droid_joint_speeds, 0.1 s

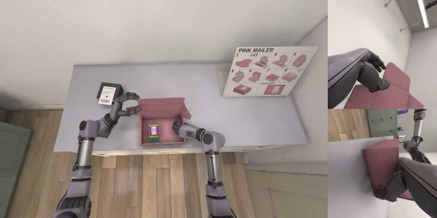R joints -12 -4 107 49 -67 -127, 422 -107 808, 72 17 -68, -18 98 5, 35, tips 15 21 124, 23 71 125, 5 72 125, -13 73 121, -33 73 109. L joints 0 16 91 135 -57 -54, 474 107 1017, 14 -99 0, -70 -10 -70, 35, tips 15 -22 124, 23 -71 126, 5 -72 126, -13 -72 122, -33 -73 109. Torso joints 597. Base. Camera 216 -2 1605, 36 -1 -93, -3 -100 0

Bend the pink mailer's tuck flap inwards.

[0.00, 0.01, 0.00, 0.00, 0.00, 0.00, 0.63, 0.000, 0.000, 0.000, 0.000, 0.000, 0.000, 0.000, 0.000, 0.000, 0.000, 0.000, 0.000, 0.000, 0.000, 0.000, 0.23, -0.12, -0.41, 0.22, -0.58, -0.93, 0.64, 0.000, 0.000, 0.000, 0.000, 0.000, 0.000, 0.000, 0.000, 0.000, 0.000, 0.000, 0.000, 0.000, 0.000, 0.000, 0.000, 0.000, 0.000, 0.00]
